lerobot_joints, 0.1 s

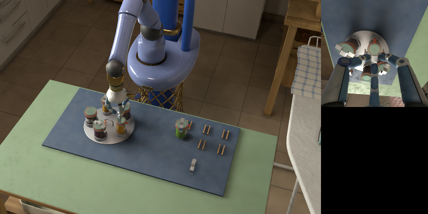R joints 5 26 7 102 -4 52 25, 517 0 158, 0 0 -100, 92 -38 0, 21, tips 0 -20 146, 17 10 146, -13 8 144. Torso joints 536. Base. Camera 1719 542 1537, -67 -20 -72, -31 95 3
{"j1.pos": 5.5, "j2.pos": 26.3, "j3.pos": 6.8, "j4.pos": 102.3, "j5.pos": -3.6, "j6.pos": 51.8, "j7.pos": 25.2, "grip.pos": 15, "thumb_x.pos": 0.0, "thumb_y.pos": -20.1, "thumb_z.pos": 145.9, "index_x.pos": 17.3, "index_y.pos": 10.2, "index_z.pos": 146.3, "middle_x.pos": -12.8, "middle_y.pos": 7.6, "middle_z.pos": 144.5, "t1.pos": 535.8, "forward.pos": 0.0, "left.pos": 0.0, "turn_left.pos": 0.0}

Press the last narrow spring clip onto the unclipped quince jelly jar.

{"j1.pos": 5.6, "j2.pos": 26.1, "j3.pos": 6.9, "j4.pos": 102.4, "j5.pos": -3.5, "j6.pos": 51.6, "j7.pos": 24.9, "grip.pos": 4, "thumb_x.pos": 0.0, "thumb_y.pos": -16.3, "thumb_z.pos": 144.3, "index_x.pos": 13.1, "index_y.pos": 5.1, "index_z.pos": 143.8, "middle_x.pos": -12.7, "middle_y.pos": 7.7, "middle_z.pos": 144.5, "t1.pos": 535.8, "forward.pos": 0.0, "left.pos": -0.1, "turn_left.pos": 0.0}
